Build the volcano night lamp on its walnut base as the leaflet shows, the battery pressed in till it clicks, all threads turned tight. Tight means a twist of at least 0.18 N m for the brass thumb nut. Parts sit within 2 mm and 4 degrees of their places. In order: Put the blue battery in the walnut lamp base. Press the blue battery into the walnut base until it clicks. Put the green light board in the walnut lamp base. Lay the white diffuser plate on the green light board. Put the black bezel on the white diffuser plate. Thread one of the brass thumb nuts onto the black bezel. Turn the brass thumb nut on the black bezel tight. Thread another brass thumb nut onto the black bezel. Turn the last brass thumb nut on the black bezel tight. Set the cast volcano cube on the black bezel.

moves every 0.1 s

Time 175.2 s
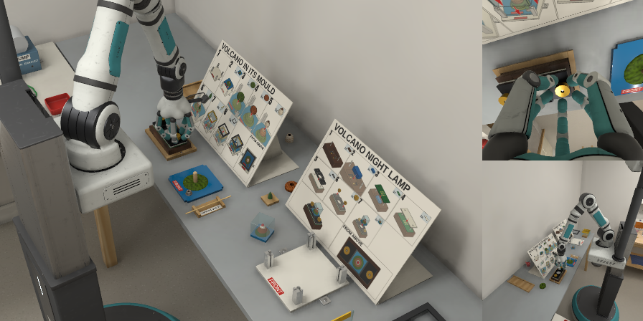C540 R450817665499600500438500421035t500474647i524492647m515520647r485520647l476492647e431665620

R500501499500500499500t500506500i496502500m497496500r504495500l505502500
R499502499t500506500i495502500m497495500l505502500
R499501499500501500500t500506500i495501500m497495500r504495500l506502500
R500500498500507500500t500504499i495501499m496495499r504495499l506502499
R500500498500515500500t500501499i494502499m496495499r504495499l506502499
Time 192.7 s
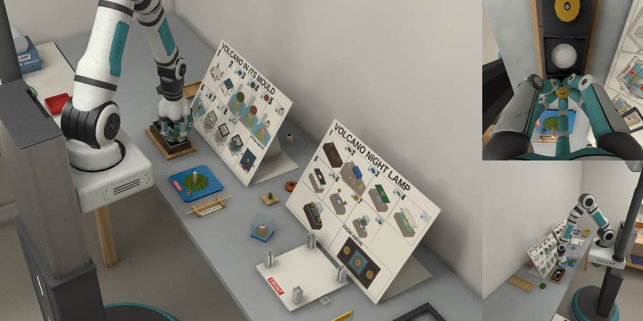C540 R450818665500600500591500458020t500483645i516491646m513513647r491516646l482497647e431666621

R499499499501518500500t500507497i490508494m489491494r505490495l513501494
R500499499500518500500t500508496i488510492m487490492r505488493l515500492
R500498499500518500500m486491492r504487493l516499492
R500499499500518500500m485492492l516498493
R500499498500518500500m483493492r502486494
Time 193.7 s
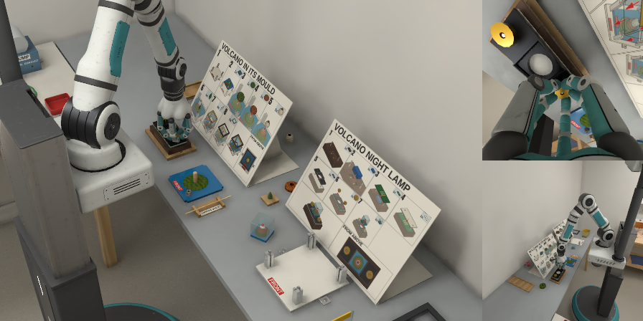C540 R450818665500600500536500407019t500483646i513490645m513511646r495518646l482499646e431666621

R498499497500539500500t501508496i495511496r497481493l519494492
R499499498500520500500t501509496i495515495l518492492
Rt501509495i494517494m481493491r501486493
Rt501508496r502485493l513502493
Rt501508496i494514495m483492491r504486493l511505494
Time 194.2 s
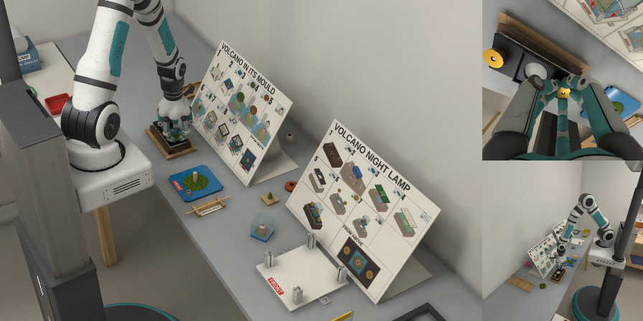C540 R450818665500600500511500401020t500483646i516492646m514513647r489515646l486490646e431666621

Rt500504498i496505498m493496496r501493497l506502497
R499499498t500501500i497494500m501500500r501500500l501500500
Rt500499500i498495499m500501500r500501500l500499500
Ri499497499m500502500r499500500
Rt500500499i499498499r499500500l499500499
Rt500499499i500498499m500502500r498501500l499500499
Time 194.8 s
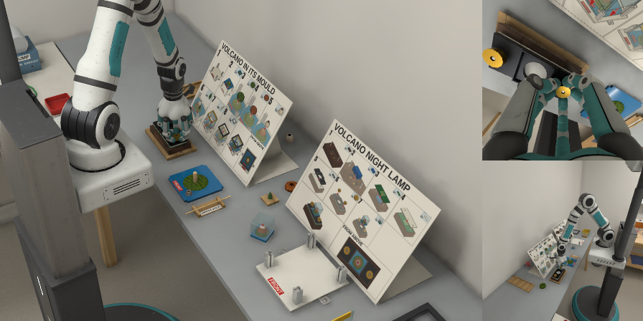C540 R450818665500600500510500400024t500481646i517489647m516514647r489516647l485489646e431666621

Rt500495499i504497499m502506500r497504500l494499499
Rt500490500i510499500m503509500r495507500l490500501
Rt500488501i513501501m504510500r493509500l487500501
Rt500488501i513501501m504510500r493509500l487499501
Rt500484501i512500500m505510499r493509500l487498500
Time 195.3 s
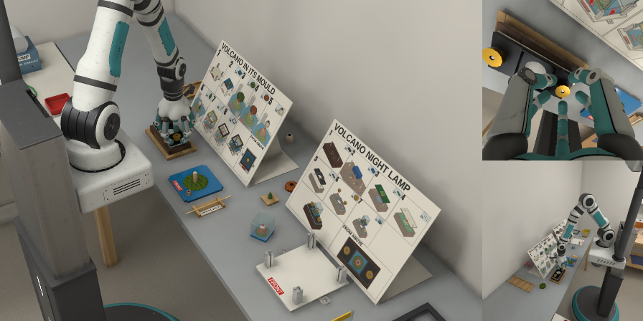C540 R450818664500600500510500400049t500469646i531489647m520526647r481526647l470489646e431665621

Rt500480501i511498500m506510500r493509500l488498500
Ri510498500m506509500r493509500l488497500
Rt500495500i507498500l488496501
Rt500501500l488495501
Rr499501500l490496502
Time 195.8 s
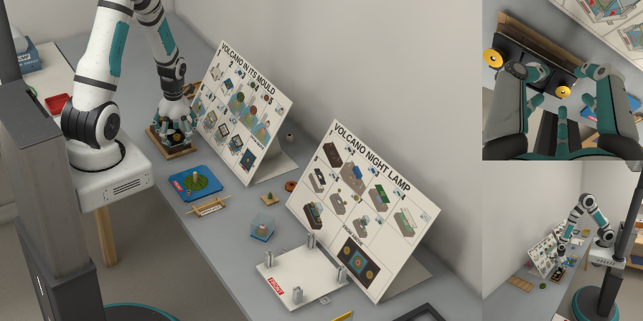C540 R450818665500600500510500400075t500454646i542486647m526536647r473536647l457486646e431665621

Rl492497501
R500498498l501500500
R500491498l504501500
R500481498
R506479489500497500500
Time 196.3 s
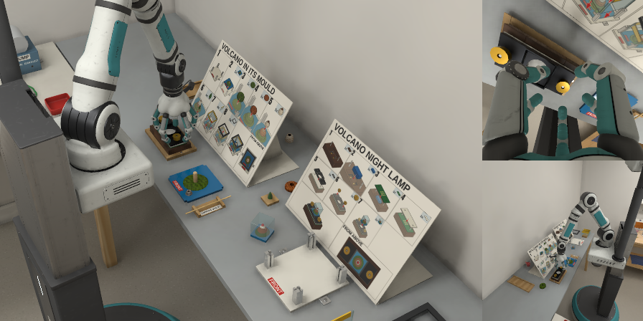C540 R450813664500600500510500401075t500454646i543486647m527536647r473536647l456486647e430663618

R517483475500493500500
R527489461500489500500
R533494453500487500500
R534498450500486500500
R535499449500486500500
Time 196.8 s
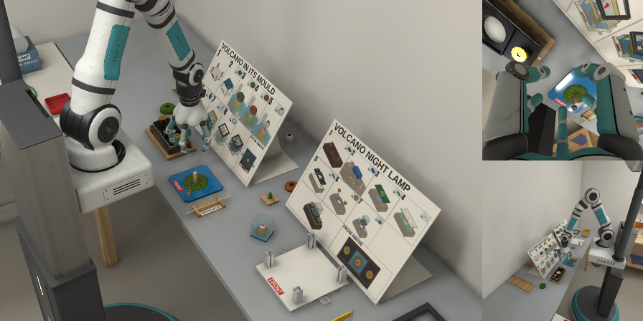C540 R466810643499600501532501405075t500454646i543486647m527536647r473536647l457486647e434658605

R535499449500486499500
R535499449499486499500
R535499449499485499500
R536499449499485499500
R536499449499486499500
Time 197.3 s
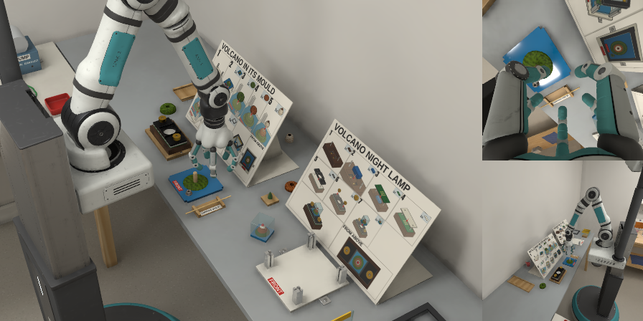C540 R484809616500600501555501417075t500454646i543486647m527536647r473536647l457486647e442657593

R536498449499486500500
R536497449499486500500
R536497449499486499500
R536498449499486499500
R536498449499486499500
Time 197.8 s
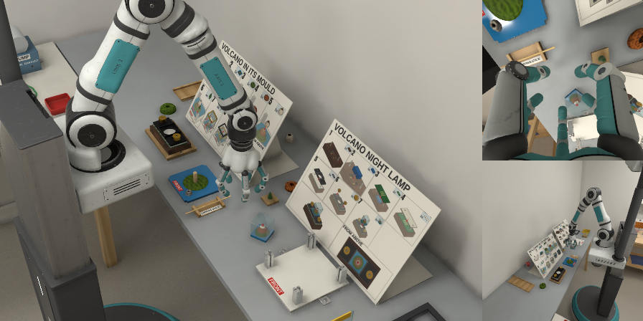C540 R503808589499600501575501433075t500454646i543486647m527536647r473536647l457486647e450658581

R534498452499487500500
R530498457499488500500
R524498466499490499500
R518498474499492499500
R511498484
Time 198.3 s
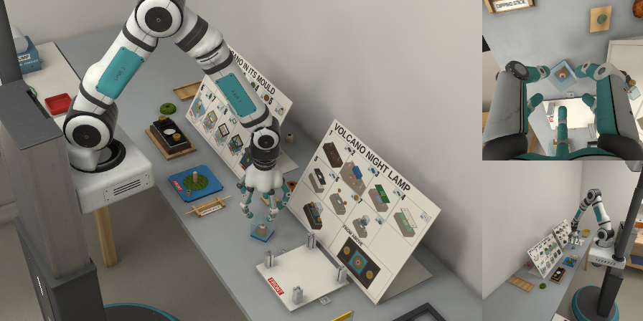C540 R516807571500600500586500448075t500454646i543486647m527536647r473536647l457486647e457662572

R504499493500498500500
hold
hold
hold
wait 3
R498499500
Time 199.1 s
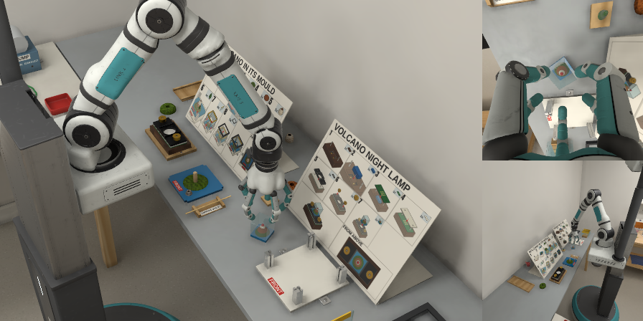C540 R517807570500600500586500449075t500454646i543486647m527536647r473536647l457486647e458662571

hold
hold
R500501500
R500508500
R499515499
